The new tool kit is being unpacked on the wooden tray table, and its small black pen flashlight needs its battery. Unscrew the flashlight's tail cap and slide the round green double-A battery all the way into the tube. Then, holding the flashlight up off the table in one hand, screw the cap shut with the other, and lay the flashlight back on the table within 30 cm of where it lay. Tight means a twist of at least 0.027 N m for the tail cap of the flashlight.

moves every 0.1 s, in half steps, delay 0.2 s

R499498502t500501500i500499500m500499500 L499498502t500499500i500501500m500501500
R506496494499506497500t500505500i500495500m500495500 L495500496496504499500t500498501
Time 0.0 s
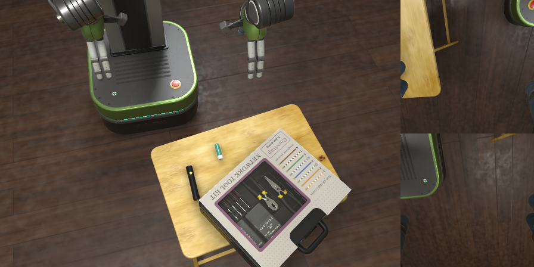C563 R438689407500600500520500402126t500425646i512574647m488574647e399603459 L534689409500600500480500598126t500575645i512426647m488426647e509598465

R517494478497514495500t500506500i500495500m500495500 L491502489490512499500t500489504i500509503m500509503
R529490461494526492500t500511500i500489500m500489500 L484504478484522497500t500496500i500504500m500504500
R539488449490534491500t500511500i500489500m500489500 L480506471480530496500t500491499i500511500m500511500
R545486443489540488500t500511500i500489500m500489500 L477508466477534495500t500494498
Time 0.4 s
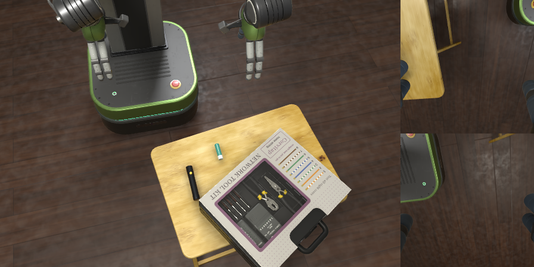C563 R440688403502600499513498401117t500432646i512567647m488567647e400603456 L533690407500600495486505599120t500568648i512432648m488432648e507599466

R549484438489542488500t500511499i500490499m500490499 L478508464474536496500t500492499i500509499m500509499
R551484437490542486500t500510500i500490500m500490500 L476508463472536495500t500490499i500509499m500509499
R552484435490542486500t500511500i500489500m500489500 L476508463472536495500t500490499i500510499m500510499
R551484437490542486500t500512500i500488500m500488500 L476508463472538495500t500489500i500511500m500511500
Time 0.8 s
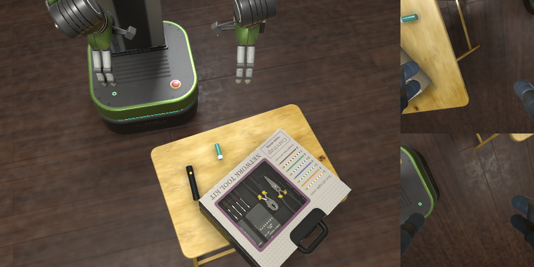C563 R449686392507599491488492401089t500447646i512553647m488553647e402601451 L529691400501598481507519598099t500559646i512443647m488443647e504600470

R551484437489544488500t500511500i500489500m500489500 L478508464472538495500t500488500i500512500m500512500
R551484438489544488500t500511500i500488500m500488500 L478510464474538496500t500488500i500512500m500512500
R551484438490544486500t500512500i500488500m500488500 L478510462474536496500t500489500i500512500m500512500
R551484437488542486500t500511500i500489500m500489500 L478510462472536495500t500488500i500512500m500512500
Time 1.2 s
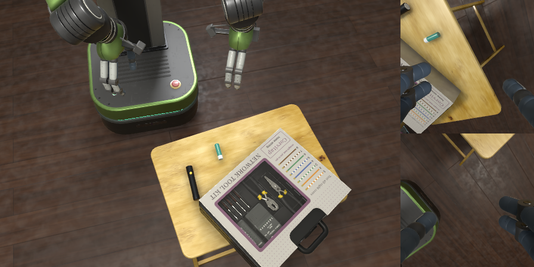C563 R458684381511598483462488408062t500460646i512539647m488539647e405598445 L526693393497594466530534589071t500545646i512457647m488457647e501602474

R551484437488542486500t500509498i500493499m500493499 L478508462472536495500t500488500i500512500m500512500
R551482437488542486500t500503500i500497500m500497500 L476508463472536495500t500493499i500505499m500505499
R551484437490544486500t500509498i500493499m500493499 L476510463472536495500t500482495i500514497m500514497
R551484437489542488500t500517495i500486497m500486497 L478510464472536495500t500496500i500503500m500503500
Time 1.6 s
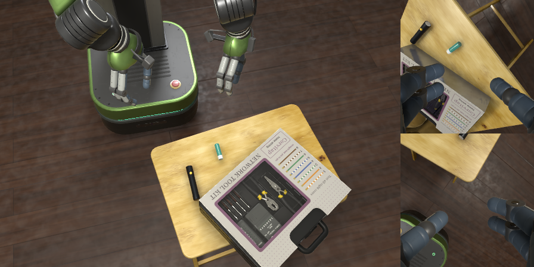C563 R468681369513595473439486422041t500471645i512529646m488529646e409595441 L522695385490587452549546574045t500532645i512469646m488469646e500603476

R551484438489542488500t500499500i500499500m500499500 L478510462474538496500t500489498i500509499m500509499
R547484444489538488500t500493502i500504501m500504501 L478510462474538496500t500506502i500497501m500497501
R540486452491534489500 L479508460472536495500i500497501m500497501
R527490467494524492500 L480508462472536495500
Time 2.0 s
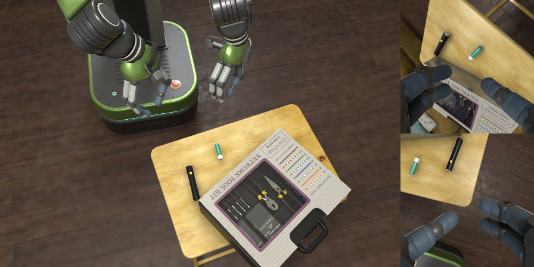C563 R477679358511593464420487441032t500475644i512524646m488524646e414590435 L518697378480579442565555553029t500522644i512477645m488477645e500603475

R514494483 L480508462472536495500
Rt500499500 L482508465476534497500
R500496500 L482506469478528497500
R499498502498500499500 L488504479484520497500
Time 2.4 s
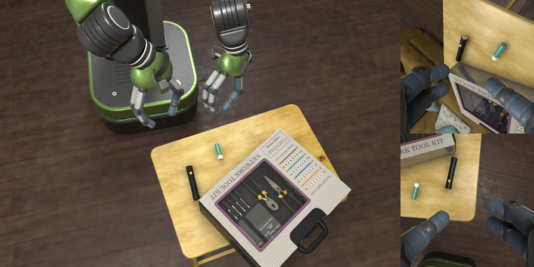C563 R480678353511592461414489450039t500471645i512528647m488528647e417587432 L514699371468570436575560528039t500529645i512473647m488473647e501602472

hold
L496500499
R497496503
hold
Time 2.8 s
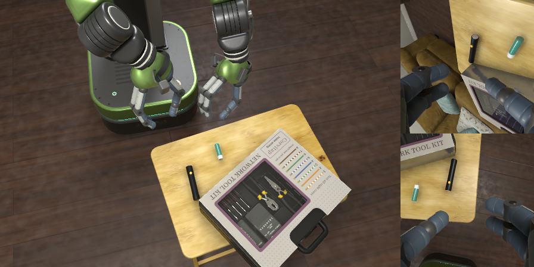C563 R481678353511591461414489450039t500471645i512528647m488528647e417587432 L513699368463566434578561518039t500529645i512472647m488472647e502600469

hold
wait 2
L497496503
R499496504
hold
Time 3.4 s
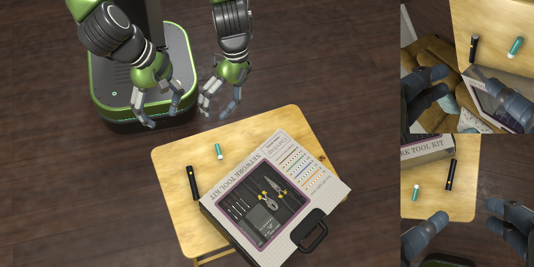C563 R480678353511591461414489450039t500471645i512528647m488528647e417588432 L513699368463566434578561518039t500529645i512472647m488472647e502600469

hold
R497498503
hold
hold
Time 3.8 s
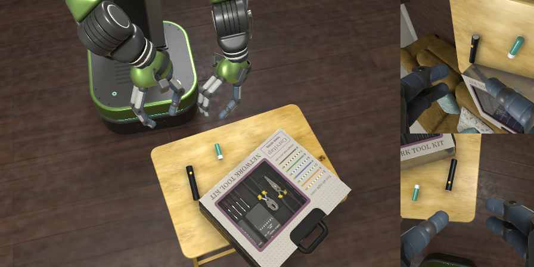C563 R480677353511591460414489450039t500471645i512528647m488528647e416588433 L512699368463566434578561518039t500529645i512472647m488472647e502601470

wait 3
Re500508500 Le499508502
R499496502 L497496501
Re497520503 Le497518510
Re496522505 Le497520510
R497498503e496528507 Le498526512
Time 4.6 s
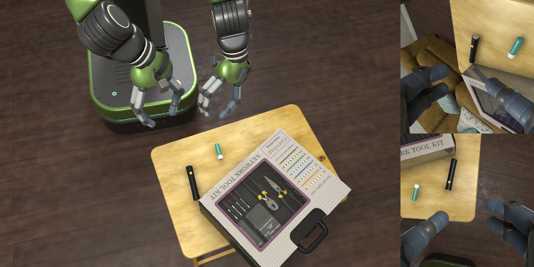C563 R480677353511591461414489450039t500471645i512528647m488528647e416590433 L512699368463566434577561518039t500529645i512472647m488472647e502602471

Re496528507 Le498526512
Re496530507 Le498530514
Re496532507 L499498502e498532514
Re496536507 Le498536514
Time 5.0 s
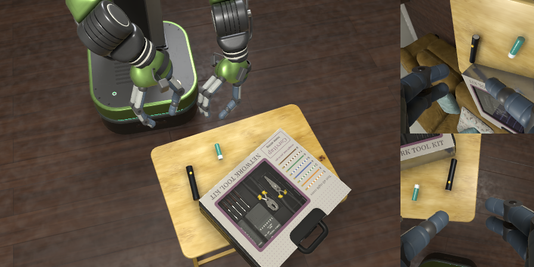C563 R480677353511591460414489450039t500471645i512528647m488528647e415595435 L512699368463566434578561518039t500529645i512472647m488472647e501607474

Re496538507 Le497538516
Re496540505 Le497540516
Re496542505 Le497542516
Re496544505 Le497544516
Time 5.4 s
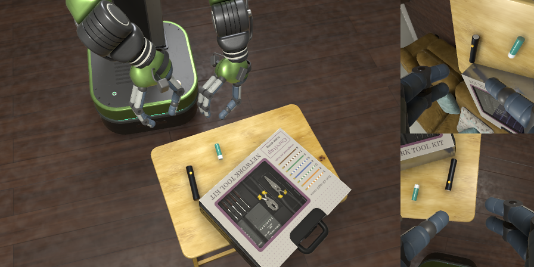C563 R480677353511591460414489450039t500471645i512528647m488528647e414602437 L512699368463566434578561518039t500529645i512472647m488472647e500614477

Re496548505 Le497548516
Re497548503 Le498548514
R499496502e497550503 Le496550513
Re499550502 Le496552511
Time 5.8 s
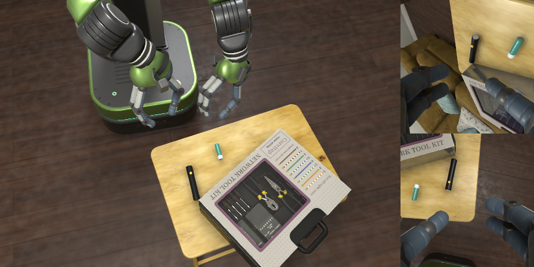C563 R480677353511591460414489450039t500471645i512528647m488528647e413611439 L512699368463566434578561518039t500529645i512472647m488472647e499622481

Re500552500 Le496554511
Re500552500 Le497554510
Re501550498 Le498554508
Re501550496 Le498552506
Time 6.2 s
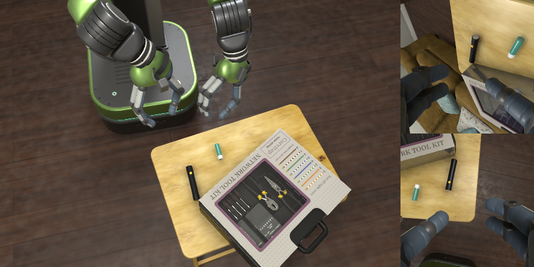C563 R480677353511591460414489450039t500471645i512528647m488528647e412620439 L512699368463566434578561518039t500529645i512472647m488472647e499631483

Re501548496 Le499552504
Re502548494 Le499552504
Re504548493 Le499552502
Re504548493 Le500552500
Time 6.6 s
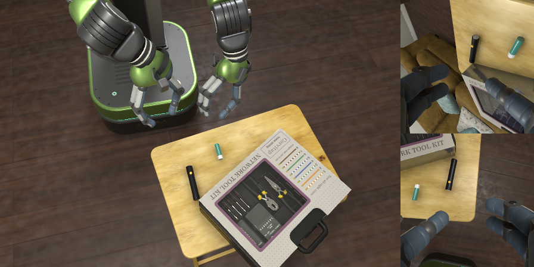C563 R480677353511591460414489450039t500471645i512528647m488528647e412629439 L512699368463566434578561518039t500529645i512472647m488472647e498641485

Re505546491 Le501552498
Re505546491 Le501552498
Re506544489 Le501552496
Re506544489 Le502550494
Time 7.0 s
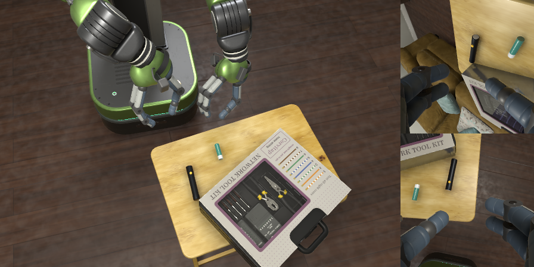C563 R480677353511591460414489450039t500471645i512528647m488528647e413637439 L512699368464566434578561518039t500529645i512472647m488472647e498650486

Re506542489 Le502550494
Re508542488 Le502550492
Re508542488 Le503550490
Re509542486 Le503550490
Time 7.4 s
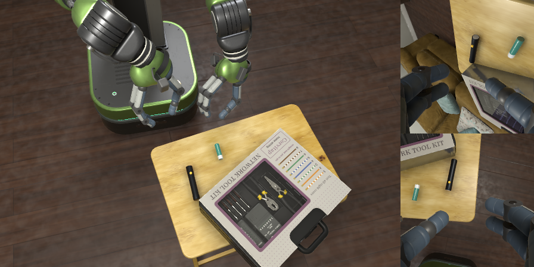C563 R480677353511591460414489450039t500471645i512528647m488528647e413645437 L512699368464566434578561518039t500529645i512472647m488472647e498659485

Re509540486 Le504550489
Re509540486 Le504550489
Re509540484 Le504548487
Re509538484 Le505548485
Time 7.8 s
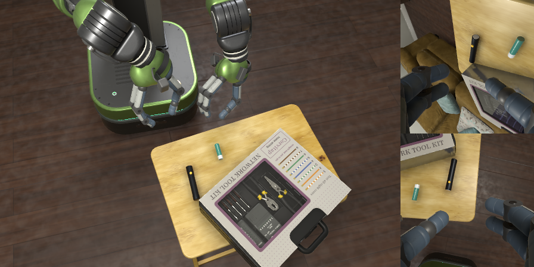C563 R480677353511591460414489450039t500471645i512528647m488528647e415653435 L512699368463566434578561518039t500529645i512472647m488472647e498667484

Re509538484 Le505548485
Re510538482 Le505548483
Re510538482 Le504548480
Re510536482 Le504548480
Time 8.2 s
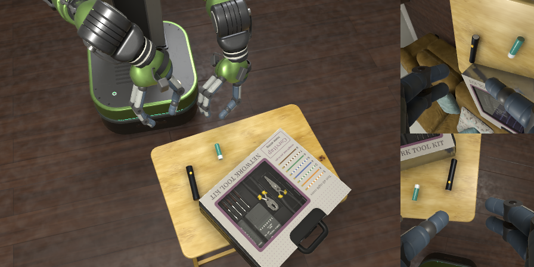C563 R480677353511591460414489450039t500471645i512528647m488528647e416660433 L512699368463566434578561518039t500529645i512472647m488472647e499676482

Re510534482 Le505546478
Re510534482 Le505546478
R497500501e512534483 Le505546477
Re512534481 Le505546477
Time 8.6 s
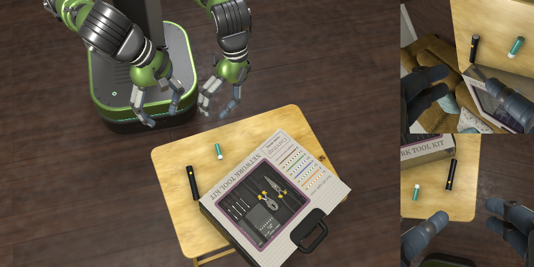C563 R480677353511591460414489450039t500471645i512528647m488528647e418666430 L512699368463566434578561518039t500529645i512472647m488472647e500684479

Re510530482 Le505542477
Re509526484 Le505536478
Re509520486 Le504530480
Re508518488 Le505528483
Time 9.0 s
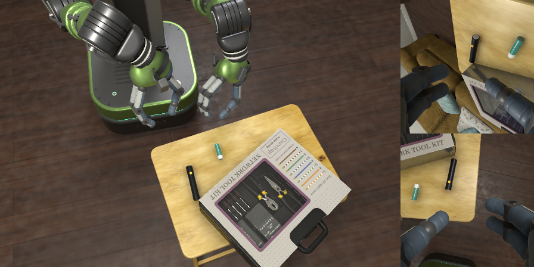C563 R480677353511591460414489450039t500471645i512528647m488528647e420672427 L512699368463566434578561518039t500529645i512472647m488472647e500692475

Re508518488 Le505526483
R499500502e508516488 Le505522483
Re506514489 Le505520485
Re505512491 L497500501e504518487
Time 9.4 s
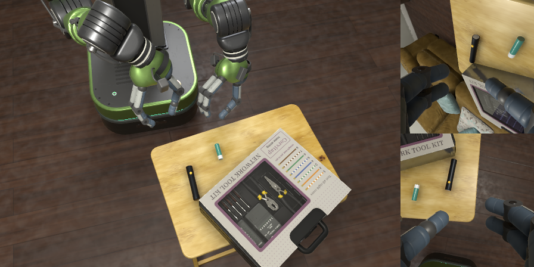C563 R480677353511591460414488450039t500471645i512528647m488528647e421675425 L512699368463566434578561518039t500529645i512472647m488472647e501697473

Le504516489
hold
Re502506494 Le503510490
L499500502
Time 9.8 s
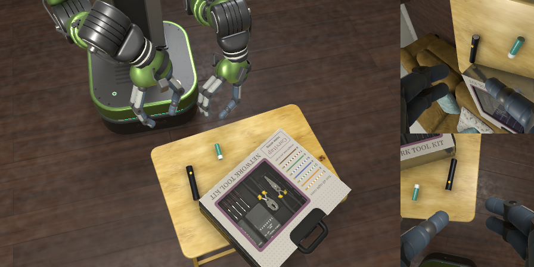C563 R480677353511591460414489450039t500471645i512528647m488528647e422677424 L512699368463566434577561518039t500529645i512472647m488472647e502700471

hold
hold
hold
R507520492505504497500
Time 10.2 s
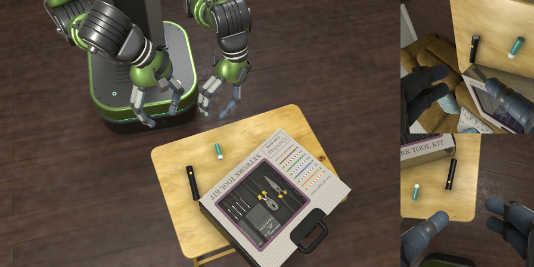C563 R480677353511591460414488450039t500471645i512528647m488528647e422678423 L512699368463566434578561518039t500529645i512472647m488472647e502700470

R517542480509508497500t500501500i500499500m500499500
R525566466514512494500t500504499i500497499m500497499
R532580458515514492500t500502500i500499500m500499500
R535590455518514491500t500503500i500498500m500498500
R538596453518514489500t500499501i500500501m500500501
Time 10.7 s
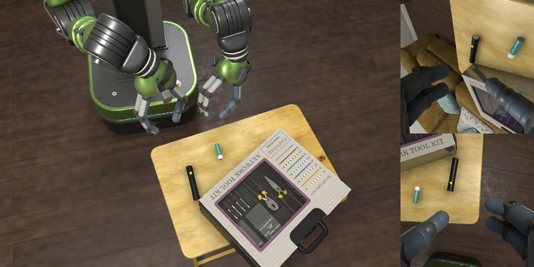C563 R484685349511593466412493454036t500473645i512526646m488526646e422677422 L512699368463566434578561518039t500529645i512472647m488472647e502700471

R538598451518516489500t500499500
R538598451518518489500t500499500
R538594451518516489500
R536592453518516491500
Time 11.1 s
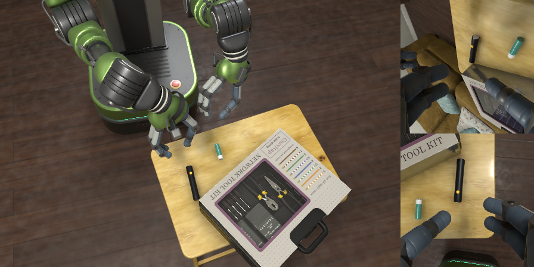C563 R491702341513596476408503462036t500473645i512526647m488526647e424672418 L512699368463566434578561518039t500529645i512472647m488472647e502700471

R532580458516514490500
R527566467513512493500
R515540480
R506518494503504497500
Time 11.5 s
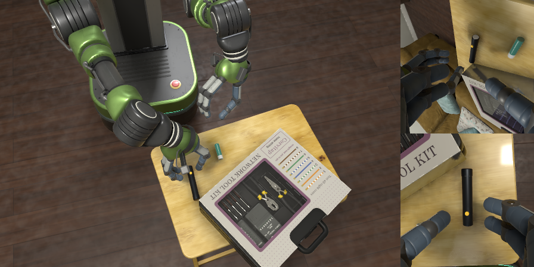C563 R497718333516598485405512471036t500473645i512526647m488526647e428659410 L512699368463566434578561518039t500529645i512472647m488472647e502700471

hold
hold
hold
hold
